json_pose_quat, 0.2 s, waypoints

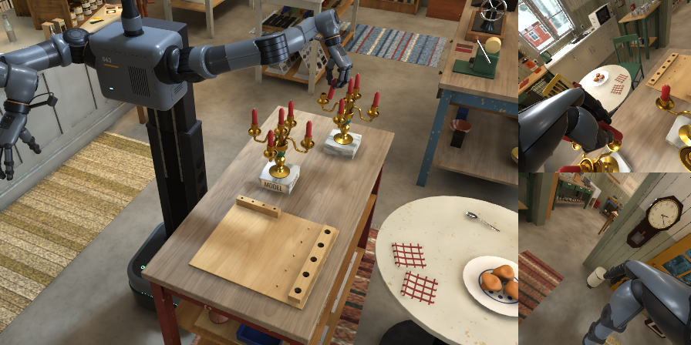R 606 -26 423, 0 0 -100, 100 0 0, 96, tips 17 -13 122, 29 106 123, 6 107 125, -18 107 121. L -226 641 376, 9 -15 -99, -40 -91 10, 11, tips 17 -33 123, 25 -59 124, 6 -61 125, -14 -43 56. Base. Camera 1306 944 1205, -72 -28 -63, -36 93 0
{"right": {"position": [0.606, -0.026, 0.423], "rotation": [0.000, -0.707, -0.707, 0.000], "gripper": 0.096, "thumb": [0.017, -0.013, 0.122], "index": [0.029, 0.106, 0.123], "middle": [0.006, 0.107, 0.125], "ring": [-0.018, 0.107, 0.121]}, "left": {"position": [-0.226, 0.641, 0.376], "rotation": [0.063, 0.976, -0.200, 0.058], "gripper": 0.011, "thumb": [0.017, -0.033, 0.123], "index": [0.025, -0.059, 0.124], "middle": [0.006, -0.061, 0.125], "ring": [-0.014, -0.043, 0.056]}, "base": [0.000, 0.000, 0.000]}

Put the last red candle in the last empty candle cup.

{"right": {"position": [0.606, -0.025, 0.424]}, "left": {"position": [-0.278, 0.614, 0.393], "rotation": [0.019, 0.991, -0.132, 0.028], "gripper": 0.000, "thumb": [0.018, -0.043, 0.120], "index": [0.025, -0.054, 0.123], "middle": [0.006, -0.056, 0.122], "ring": [-0.013, -0.043, 0.056]}}
